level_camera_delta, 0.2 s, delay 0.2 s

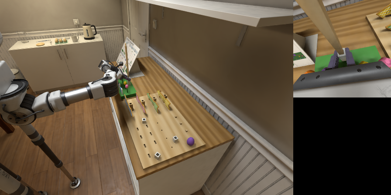R -143 585 986, 71 64 28, 37 0 -93, 21. Base. Camera 1498, 0 62 78, 100 -1 0

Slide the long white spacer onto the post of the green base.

R500503500500500501512
